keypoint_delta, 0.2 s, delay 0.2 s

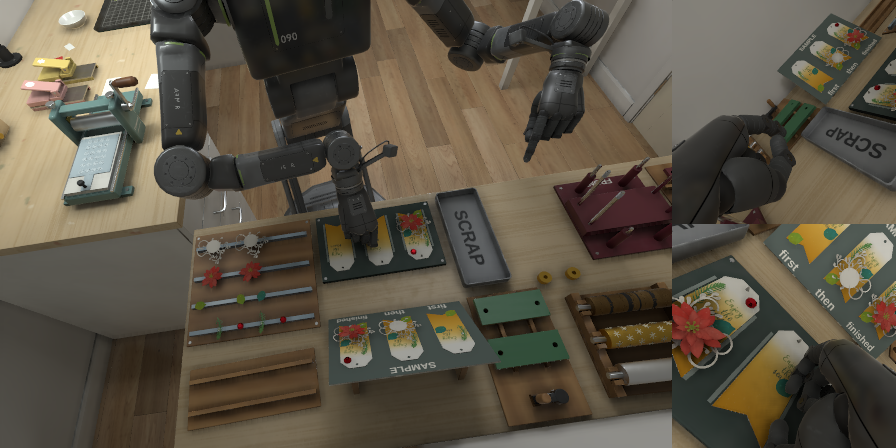R 0 739 406, -3 100 9, 30 9 -95, 15, tips 17 26 106, 17 68 107, 6 43 75, -10 40 66, -22 39 60. L 358 585 515, -9 96 -26, 29 28 92, 0, tips 33 -78 94, 29 -110 122, 6 -40 64, -10 -38 59, -22 -38 55. Base. Camera 747, -8 86 50, 100 9 0

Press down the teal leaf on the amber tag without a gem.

R500507501498499504501500496t500500500i500500500m500500500r500500500l500500500 L500500500t500500500i500500500m500500500r500500500l500500500 B500500500
